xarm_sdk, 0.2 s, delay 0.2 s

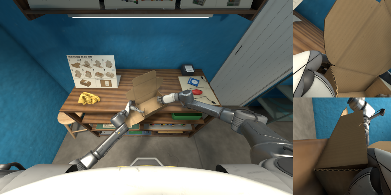R 643 -129 845, 63 35 -70, -40 91 10, 14, tips 16 35 134, 25 64 135, 7 67 135, -12 66 132. L 583 46 867, 29 -92 -27, -95 -31 1, 104, tips 7 24 126, 24 -127 126, 6 -127 127, -11 -128 123. Base. Head 0 52. Camera 130 -1 1543, 61 0 -79, 0 -100 0
right.set_servo_cartesian([642.8, -128.7, 845.4, 172.0, 45.2, -162.1])
right.set_gripper_position(117)
right.move_thumb(16.0, 35.0, 134.5)
right.move_index(25.0, 64.4, 135.2)
right.move_middle(6.7, 66.5, 135.3)
right.move_ring(-11.7, 66.5, 131.5)
left.set_servo_cartesian([582.9, 45.9, 867.4, 178.5, -74.3, -70.7])
left.set_gripper_position(850)
left.move_thumb(7.2, 23.6, 126.2)
left.move_index(24.5, -126.7, 126.3)
left.move_middle(6.1, -126.8, 126.8)
left.move_ring(-11.1, -127.6, 122.7)
base.move(0.0, 0.0, 0.0)
head.move(0.0, 52.3)

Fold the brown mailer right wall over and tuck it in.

right.set_servo_cartesian([642.5, -128.6, 845.7, 172.0, 45.2, -162.2])
right.set_gripper_position(102)
right.move_thumb(15.9, 36.6, 134.4)
right.move_index(25.0, 65.3, 135.2)
right.move_middle(6.8, 66.2, 135.3)
right.move_ring(-11.7, 65.2, 131.5)
left.set_servo_cartesian([583.9, 45.5, 866.5, 178.6, -74.3, -70.7])
left.move_thumb(7.1, 27.6, 124.0)
left.move_index(24.4, -126.9, 126.2)
left.move_middle(6.1, -127.0, 126.7)
left.move_ring(-11.1, -128.0, 122.3)
base.move(-0.1, 0.0, 0.0)
